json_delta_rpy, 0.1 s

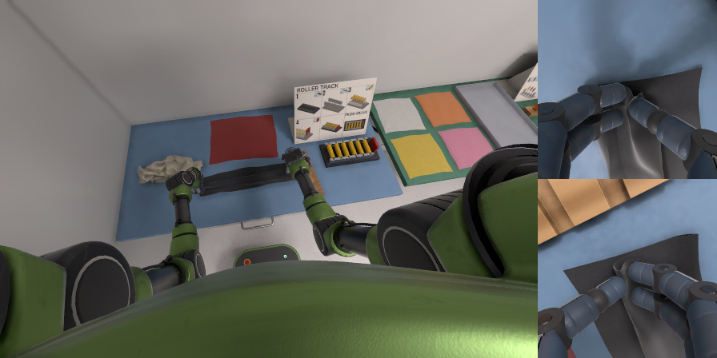R 549 -186 828, 0 0 -100, -98 19 0, 2, tips 0 -9 143, 12 10 145, -12 10 145. L 512 272 827, 0 0 -100, 97 -23 0, 3, tips 0 10 143, 12 -10 145, -12 -10 145. Base. Head -9 66. Camera 93 -8 1764, 40 -6 -91, -15 -99 0

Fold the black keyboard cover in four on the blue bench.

{"right": {"position": {"x": 1.2, "y": -0.1, "z": -0.2}, "grip": 0.16, "thumb": {"thumb_x": 0.0, "thumb_y": -1.0, "thumb_z": -0.3}}, "left": {"position": {"x": 0.7, "y": 0.3, "z": -0.2}, "grip": 0.16, "thumb": {"thumb_x": 0.0, "thumb_y": 1.0, "thumb_z": -0.1}, "middle": {"middle_x": 0.0, "middle_y": -0.9, "middle_z": 0.2}}}
